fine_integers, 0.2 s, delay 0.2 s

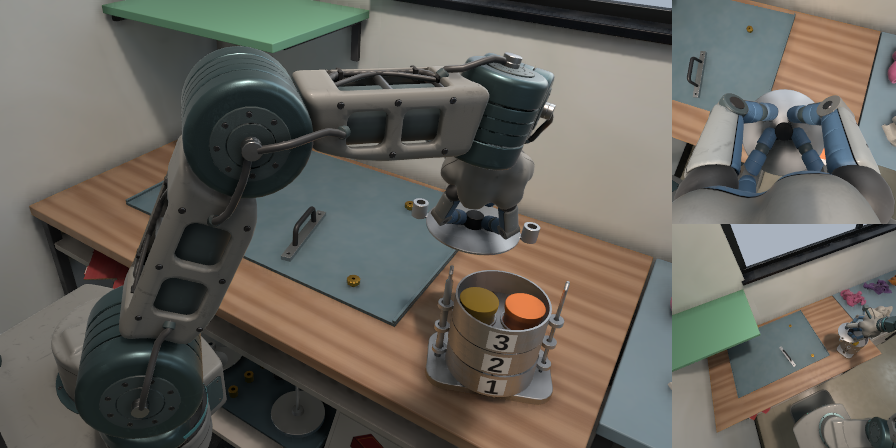R 458 -315 255, 54 20 -82, -35 -83 -43, 32, tips 0 -24 154, 19 0 153, 0 27 156, -27 0 156. Base. Camera -223 -524 667, 70 46 -55, 56 -83 2
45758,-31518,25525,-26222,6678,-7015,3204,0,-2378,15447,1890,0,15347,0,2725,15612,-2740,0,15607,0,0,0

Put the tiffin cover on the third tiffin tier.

43560,-38017,24034,-26521,5249,-7099,1717,0,-2359,15439,1854,0,15296,0,1944,15305,-1952,0,15299,9,0,-1
